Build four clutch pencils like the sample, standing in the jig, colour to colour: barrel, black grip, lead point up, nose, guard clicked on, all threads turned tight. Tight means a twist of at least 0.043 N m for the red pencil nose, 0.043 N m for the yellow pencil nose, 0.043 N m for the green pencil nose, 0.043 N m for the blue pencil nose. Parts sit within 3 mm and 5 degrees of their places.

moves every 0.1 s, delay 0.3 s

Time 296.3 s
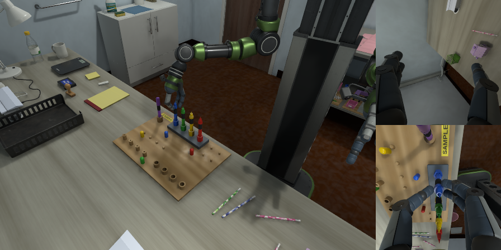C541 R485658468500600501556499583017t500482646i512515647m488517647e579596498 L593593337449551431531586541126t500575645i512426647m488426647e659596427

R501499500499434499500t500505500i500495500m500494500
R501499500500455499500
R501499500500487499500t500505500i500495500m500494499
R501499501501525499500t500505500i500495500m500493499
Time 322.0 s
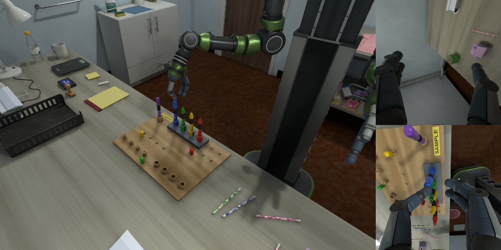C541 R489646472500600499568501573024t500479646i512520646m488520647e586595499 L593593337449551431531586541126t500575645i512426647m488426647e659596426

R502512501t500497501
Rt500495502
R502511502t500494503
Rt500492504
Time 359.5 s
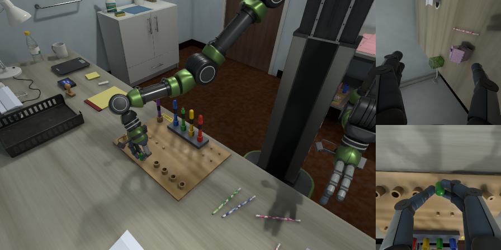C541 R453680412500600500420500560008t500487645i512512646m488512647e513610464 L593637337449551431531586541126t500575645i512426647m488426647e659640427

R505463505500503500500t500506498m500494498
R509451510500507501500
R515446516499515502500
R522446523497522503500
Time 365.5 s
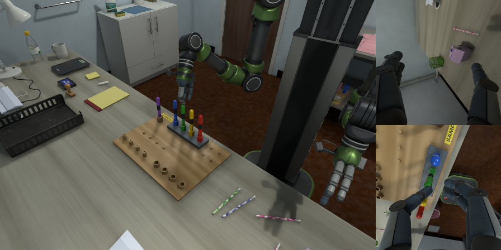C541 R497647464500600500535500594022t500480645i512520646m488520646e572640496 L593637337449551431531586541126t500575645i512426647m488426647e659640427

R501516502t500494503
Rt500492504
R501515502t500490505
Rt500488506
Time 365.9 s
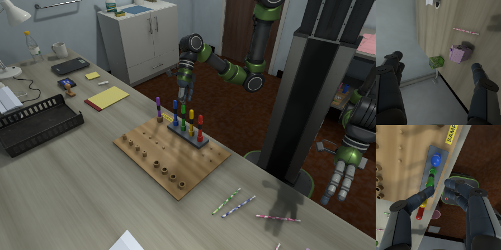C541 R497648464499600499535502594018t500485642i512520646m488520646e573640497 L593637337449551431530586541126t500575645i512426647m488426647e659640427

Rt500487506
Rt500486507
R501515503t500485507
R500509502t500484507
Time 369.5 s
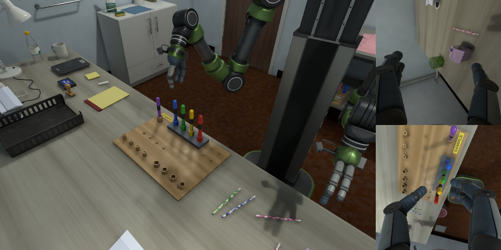C541 R488623460493600493538509592045t500469646i512531646m488530646e550637492 L593637337449551431531586541126t500575645i512426647m488426647e659640427

done
